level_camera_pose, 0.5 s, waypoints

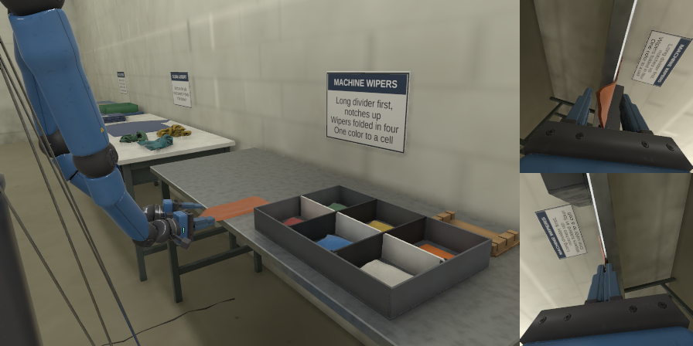R -189 506 1155, 79 11 60, -10 99 -5, 3. L -243 515 1240, 93 18 32, 16 -98 10, 50. Base. Camera 512, -1 29 96, 100 5 0
R453627539579511560490599495003 L439629560593518532516402510050 B500500500

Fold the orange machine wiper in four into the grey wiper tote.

R453627539579511560490599495000 L442628561593516532514401509050
